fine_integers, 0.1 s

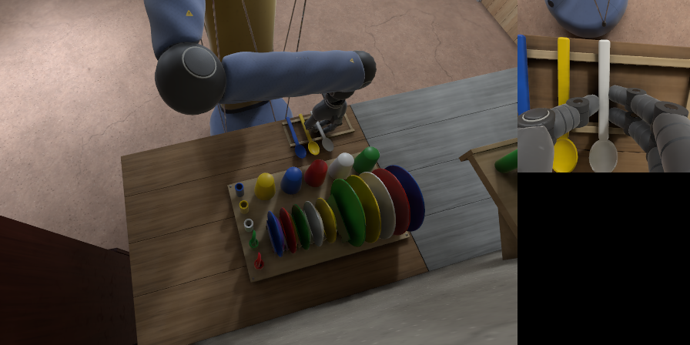R 523 93 24, -11 2 -99, 7 100 1, 8, tips 0 -16 176, 15 14 178, -15 16 178. Base. Camera 983 -315 927, -37 14 -92, 33 94 1
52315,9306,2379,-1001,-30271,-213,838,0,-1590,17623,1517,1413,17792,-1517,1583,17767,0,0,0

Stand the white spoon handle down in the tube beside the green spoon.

52346,9340,3473,-1005,-30261,-197,0,0,-715,17257,1517,674,17495,-1517,899,17561,-1,-1,2
